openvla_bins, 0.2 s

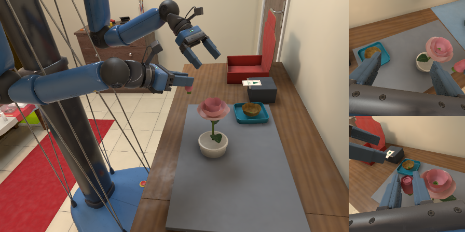R 37 -113 713, 85 -1 52, 46 48 -75, 25. L 114 -198 804, 60 79 -10, -70 46 -54, 94. Base. Camera 599, -9 -81 -57

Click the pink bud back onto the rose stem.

149 134 116 129 135 133 54 128 128 128 128 128 128 255 128 128 128
